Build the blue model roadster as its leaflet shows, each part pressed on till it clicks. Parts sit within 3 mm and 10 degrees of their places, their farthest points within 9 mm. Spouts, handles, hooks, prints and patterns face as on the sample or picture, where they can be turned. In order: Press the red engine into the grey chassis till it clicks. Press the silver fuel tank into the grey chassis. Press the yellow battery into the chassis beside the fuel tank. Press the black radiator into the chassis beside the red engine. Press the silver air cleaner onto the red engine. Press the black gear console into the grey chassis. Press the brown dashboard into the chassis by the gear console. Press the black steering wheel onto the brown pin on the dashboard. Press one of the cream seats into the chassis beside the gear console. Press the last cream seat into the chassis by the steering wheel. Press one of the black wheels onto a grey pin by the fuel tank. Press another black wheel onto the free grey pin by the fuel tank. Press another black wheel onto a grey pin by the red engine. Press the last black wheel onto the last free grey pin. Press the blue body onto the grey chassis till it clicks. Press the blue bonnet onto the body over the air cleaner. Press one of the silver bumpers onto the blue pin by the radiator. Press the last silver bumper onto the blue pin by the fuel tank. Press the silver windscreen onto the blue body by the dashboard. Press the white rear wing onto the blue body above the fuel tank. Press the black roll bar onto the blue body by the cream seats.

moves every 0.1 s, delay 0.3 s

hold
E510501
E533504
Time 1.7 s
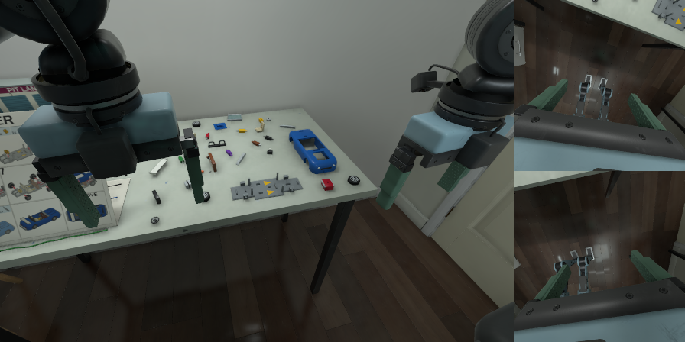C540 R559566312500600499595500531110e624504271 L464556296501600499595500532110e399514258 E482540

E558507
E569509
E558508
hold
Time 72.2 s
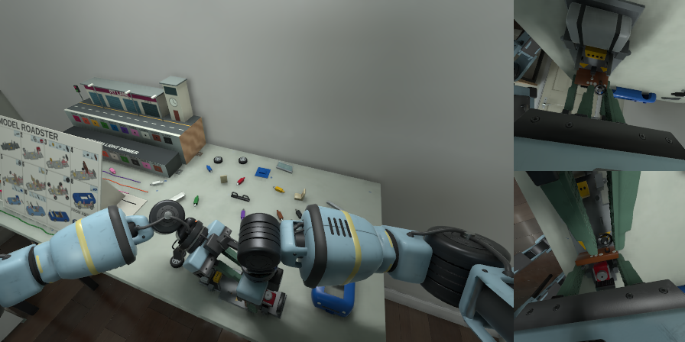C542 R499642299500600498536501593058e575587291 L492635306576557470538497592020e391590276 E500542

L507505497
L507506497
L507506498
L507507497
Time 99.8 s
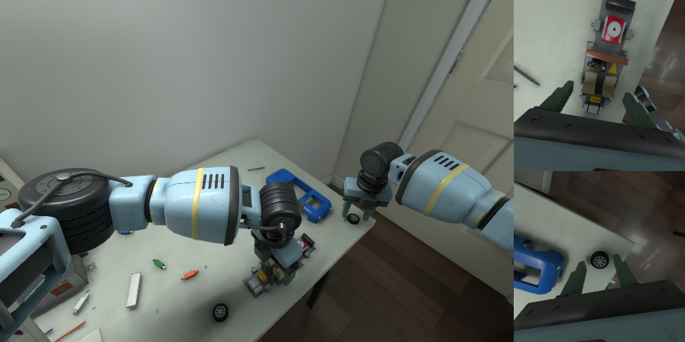C542 R571644353500600499598500479050e604576285 L507639313500600500562500421090e433568300 E500542

L500507500
L500503500
hold
R500500500500500500460 L500501500499500500460
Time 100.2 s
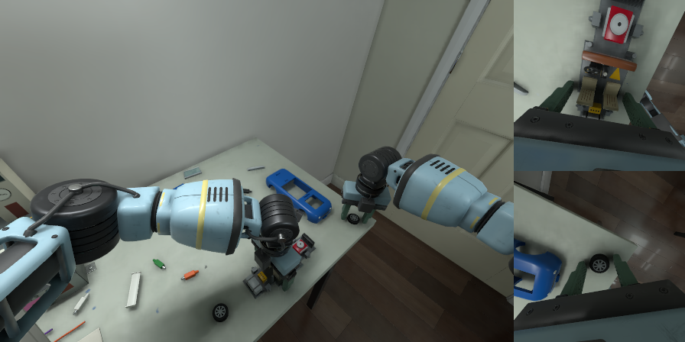C542 R571646352500600499598500479050e604576285 L506646313500600500562500421090e434571299 E500542

R500500500500500500460 L500501500500500500460
R500500500500500500460 L500501500500500500460
R500500500500500500466 L499501500500500500460
L499501500500500500490
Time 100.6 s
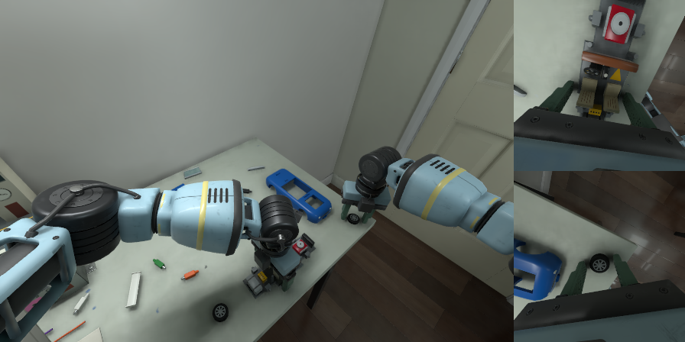C542 R571646352500600499598500479040e604576285 L506646313500600499562499421082e434571299 E500542

R500500500 L500501500500500500490
L500501500500500500490
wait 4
Le501496502
Le504487504
Le506481505
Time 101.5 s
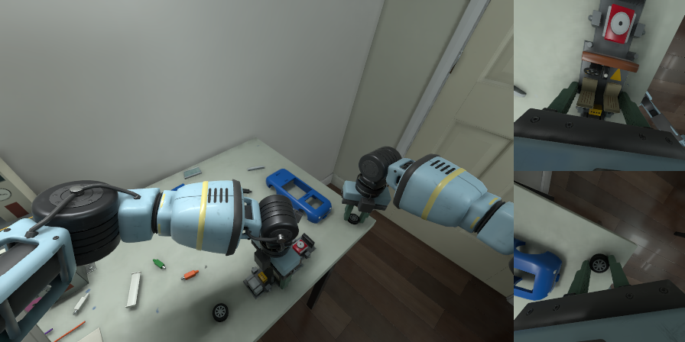C542 R571646352500600499598500479033e604576285 L507646313500600499561499421075e434571299 E500542

Le507479504
hold
hold
hold
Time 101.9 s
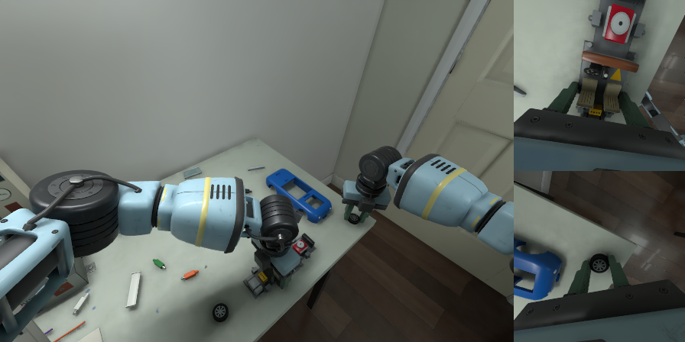C542 R571646352500600499598500479033e604576285 L507646313500600499561499421075e436563301 E500542

hold
R500496500 L500497500
R499490499500500501500 L500492500500499500500
R494480494500499505500 L501485503500495497500
R488471488500498509500 L503480505499490494500
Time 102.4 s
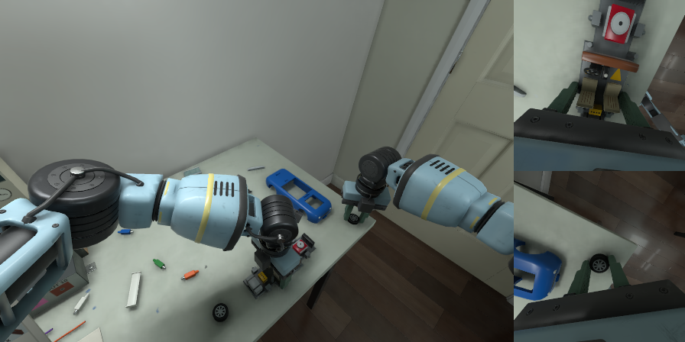C542 R571646352500600499598500479033e604576285 L506646313500600499562499421075e436563301 E500542

R481464482501497515500 L504477509498485491500
R474460476501495521500e527493482 L506476511497480487500
R468461470501494525500 L506478514496475484500e476498499
R463463466502494529500 L506479515495473484500
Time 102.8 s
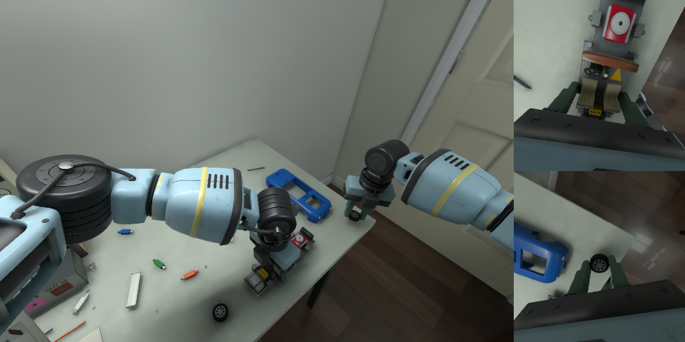C542 R566636349490599500598510481033e611573281 L507640315506600498570495428075e432560301 E500542

R461467464503494532500 L507477516493473483500
R461473463503494532500 L507480514491475483500
R461476465504494530500 L507481514491477484500
R463480469504495527500 L505482513492479486500
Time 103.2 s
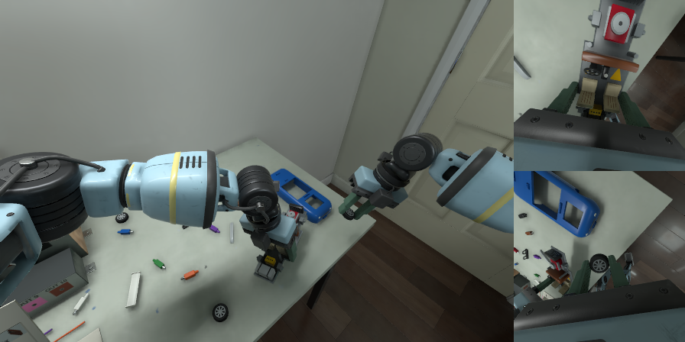C542 R552619336452588501587547489033e622574270 L510630321529596498588473460075e421560300 E500542

R467488477503497521500 L503488509494486490500
R471497485501498514500 L502493505497493495500
R475505493500499507500
R480509498
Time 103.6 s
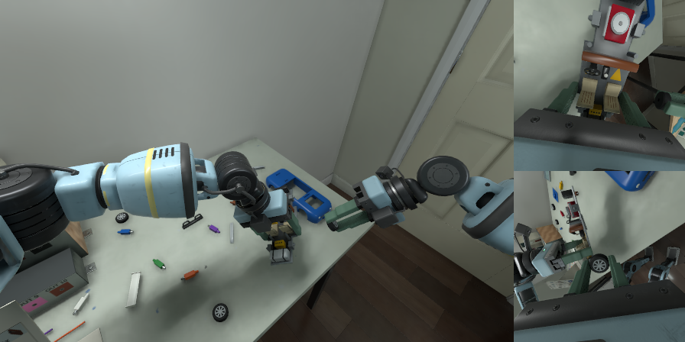C542 R537609323423564501564577498033e626578261 L512622326549587500587451493075e415563299 E500542

R487508499
R493505500500500500500
hold
hold
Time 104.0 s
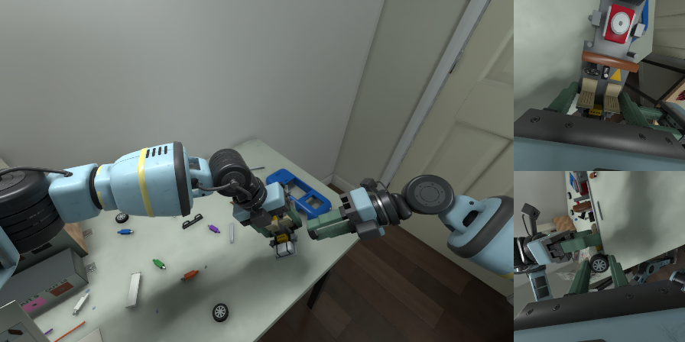C542 R526610319415553500553585500033e623584261 L513621328552585500585448500075e414564298 E500542

hold
hold
hold
R498502500500500501500
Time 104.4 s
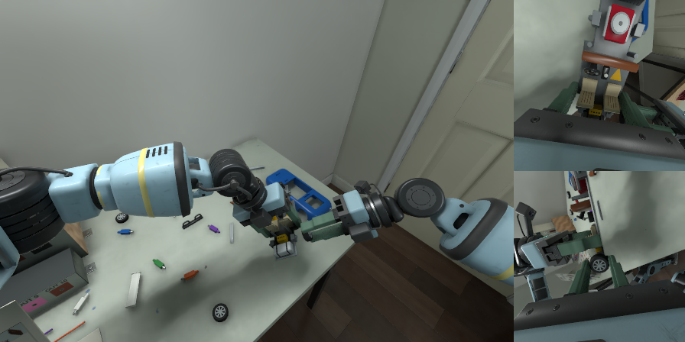C542 R524612319415553500553585500033e622585262 L513621328552585500585448500075e414564298 E500542

R496504500
R494505500501500501500e498501502
R492506501
R491506501 L502498500500499499500
R490506500 L504497500
R491505500 L506496500499498498500
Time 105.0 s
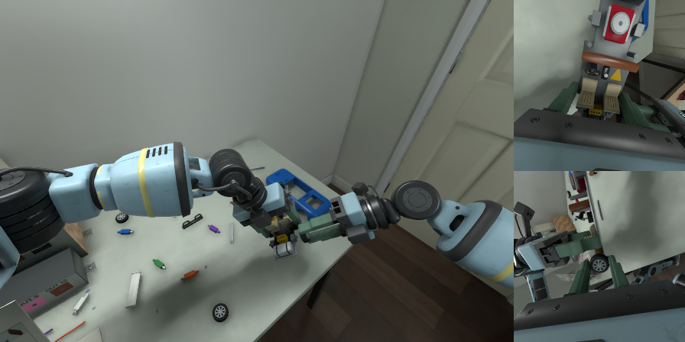C542 R522613319415552500552585500033e621586262 L513621328552585500585448500075e414564298 E500542

R492505499 L509494499
R492505499 L510493498499498497500
hold
L510492498
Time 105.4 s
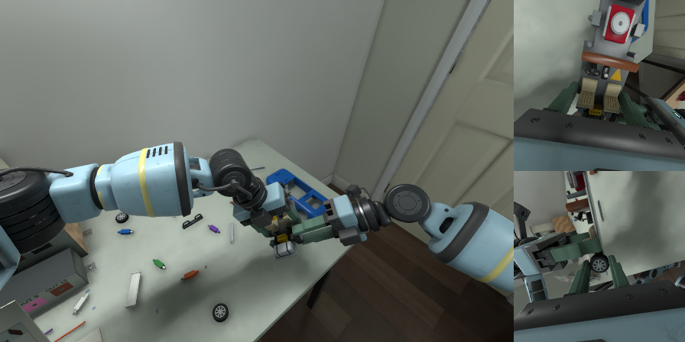C542 R520615319415552500552585501033e620587263 L513621328552585500585448501075e414564298 E500542

hold
R492504498 L509493498
R495502498 L505495498500500498500
R499500498499500500510 L501498498500501499500
R500500499499500500509 L500499498
L499500499501500500500
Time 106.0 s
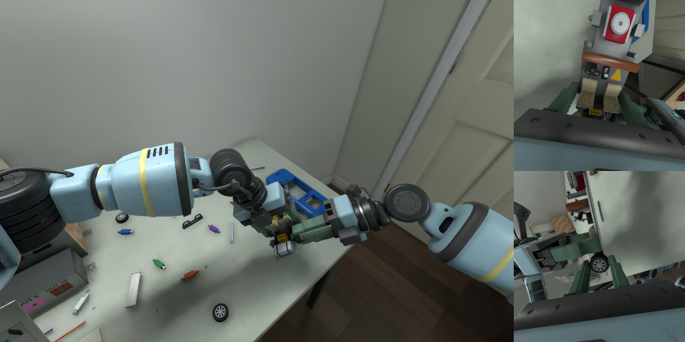C542 R520615319415552501552585501033e620587263 L513621328552585500585448501075e414564298 E500542

hold
hold
hold
hold
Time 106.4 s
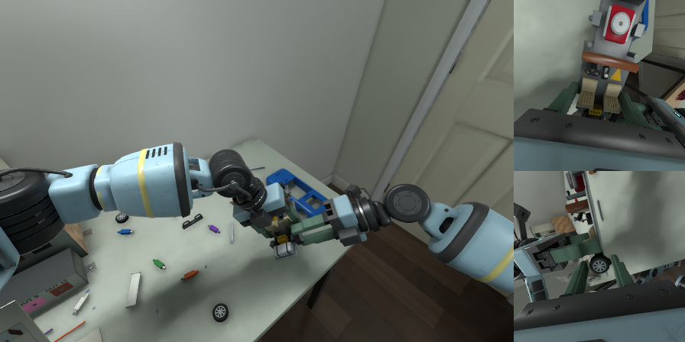C542 R520615319415552500552585500042e620587263 L513621327553585501585447500075e414564298 E500542

R504498499
R508495499
R511491498500500499500
R510487496499501497507 L500499501
R501483491497503491500 L496498505
R488483486495504485500 L492497510
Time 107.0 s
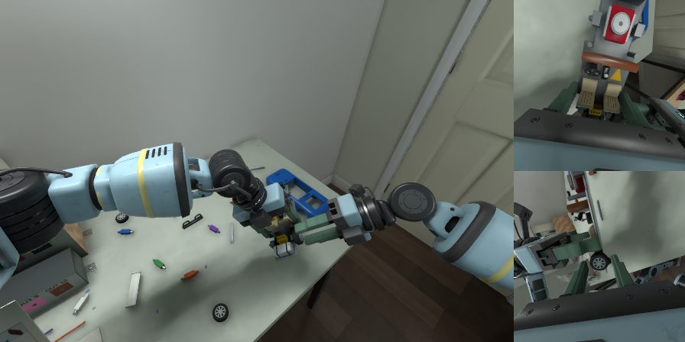C542 R523613319415553500553585500042e622585262 L513621327552585501585448500075e414564298 E500542

R472487481494506481500 L485496517
R462491478494507478500 L480497522
R456495476493509475500 L476499528
R451498474493511472500 L474501531
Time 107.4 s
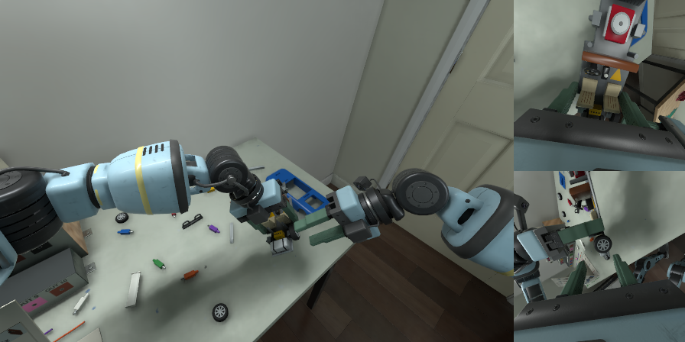C542 R518606313427569501568572491049e620578269 L509620332552585501585448500075e412563298 E500542

R450503473495512472500 L479502524
R452507473495512473500 L487501514
R459517475496511476500e420487528 L495500506
R466529479497509480500
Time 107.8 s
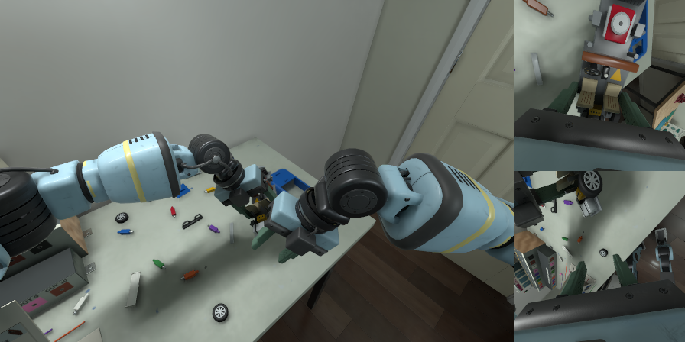C542 R497605301461592502589538474049e593572292 L499621343552585500585448500075e410564297 E500542

R475543485498506485500 L500499500500500500500
R481554489498505489500
R488548493499504493500
R493531496500502496500
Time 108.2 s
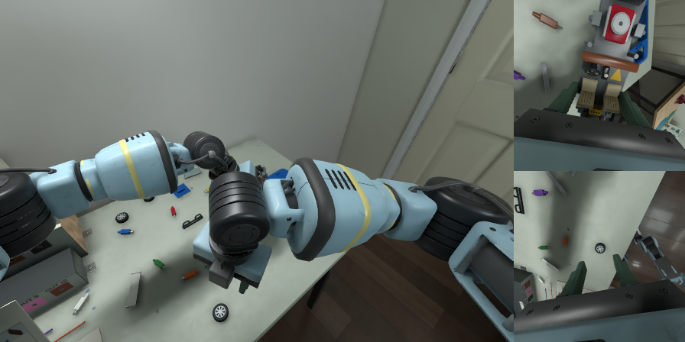C542 R482618292492600501592508461049e563571299 L498621345552585500585448500075e410564297 E500542

R496515498
hold
L500500500
hold
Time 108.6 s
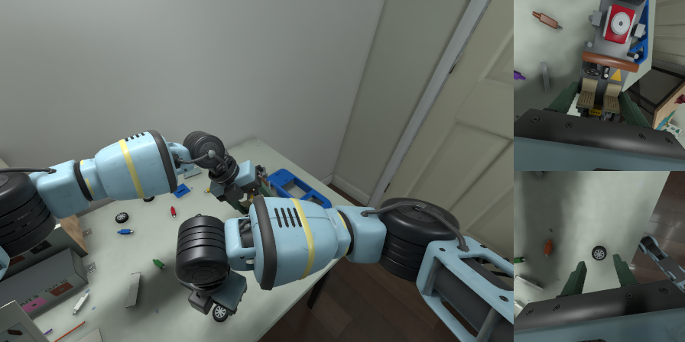C542 R478633290500600500590500457049e555578296 L498621345552585500585448500075e410564297 E500542

hold
hold
R500506500
R500514500e499503499
R500520499
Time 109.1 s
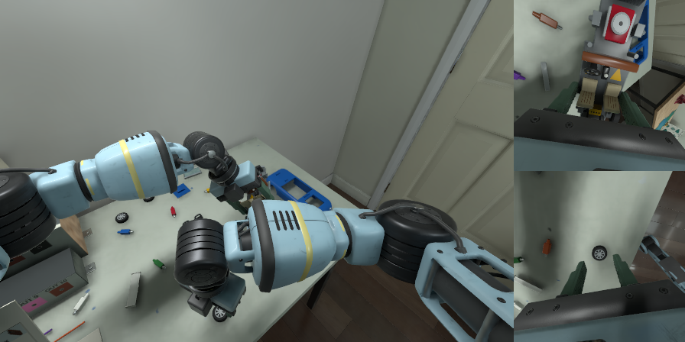C542 R478633290500600500591500458049e555578296 L498621345552585500585448500075e410565297 E500542

R500523500
R500521500499500499500
R500516500
R499508499500500500500
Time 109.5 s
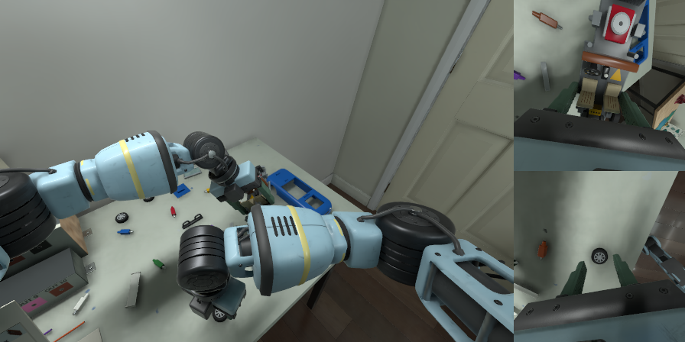C542 R478638290500600500591500458049e555580296 L498621345552585500585448500075e410565297 E500542

hold
R500500500
R500500500500500500460
R500500500500500500460
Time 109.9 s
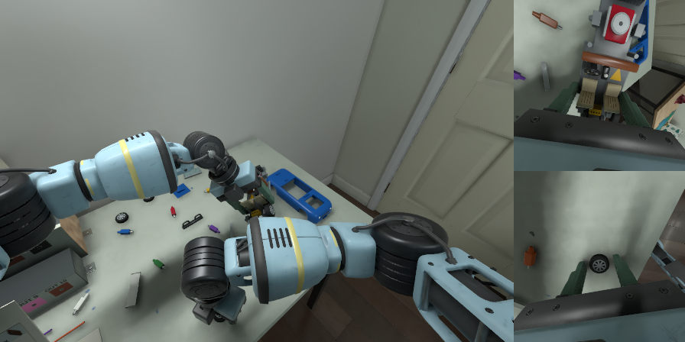C542 R478645290501600499591499458049e555583294 L498621345552585500585448500075e410564297 E500542

R500500500500500500460
R500500500500500500465
hold
hold
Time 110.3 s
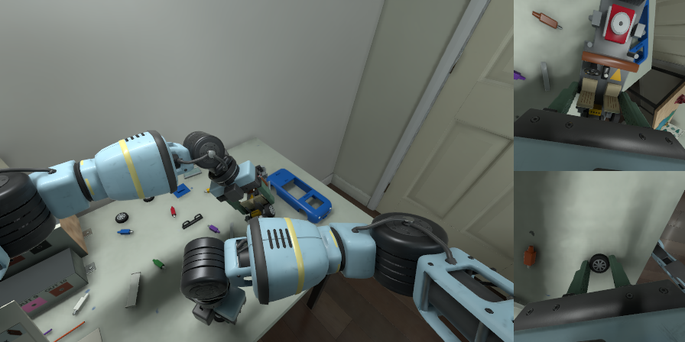C542 R478645290500600499591499458034e555583294 L498621345552585500585448500075e410565297 E500542

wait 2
L500498499498497500500
L500497498494494500500
L501495497489489500500e502494502
L502493496485483500500
L502491494482479501500
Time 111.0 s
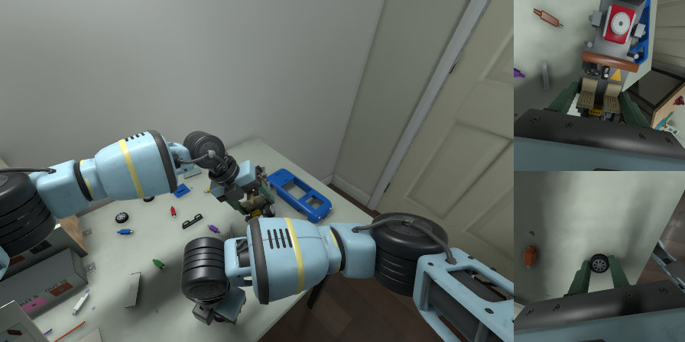C542 R478645290500600499591499458033e555583294 L498620345552585499585448506075e410564297 E500542

R500499500 L502490493479477501500
R500495500 L502490493478476502500
R500489500 L501492493477475503500
R500478500 L501494493477475504500
